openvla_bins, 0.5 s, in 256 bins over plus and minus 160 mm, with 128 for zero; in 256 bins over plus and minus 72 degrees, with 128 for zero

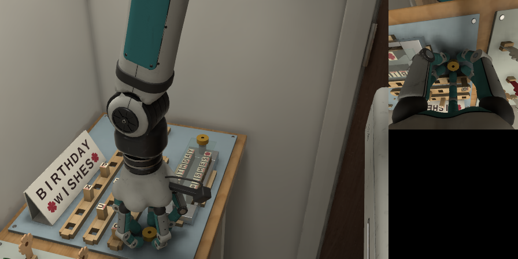R -77 175 766, 0 82 57, -97 14 -19, 35, tips 0 -26 146, 25 -8 147, 16 21 146, -15 20 146, -25 -8 147. Base. Camera 597, 0 -82 -57

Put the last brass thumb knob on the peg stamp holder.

128 128 128 128 128 128 37 128 135 129 121 130 128 125 123 129 132 124 128 134 130 129 128 128 128
